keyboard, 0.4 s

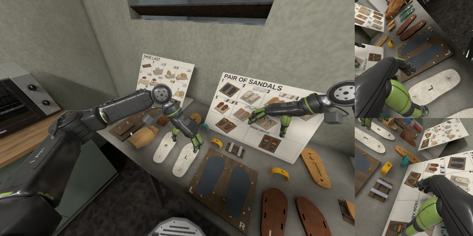R 364 361 332, -1 100 1, -77 -1 63, 96, tips 15 -12 123, 21 106 124, 4 106 125, -13 107 122, -28 104 102. L 30 402 282, -1 100 0, -88 0 47, 80, tips 15 1 124, 24 -94 125, 6 -94 125, -10 -40 66, -21 -39 60. Base. Head 4 42. Camera 1398, 0 68 74, 100 0 0

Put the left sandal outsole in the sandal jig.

L> d11 f36 s5 e1
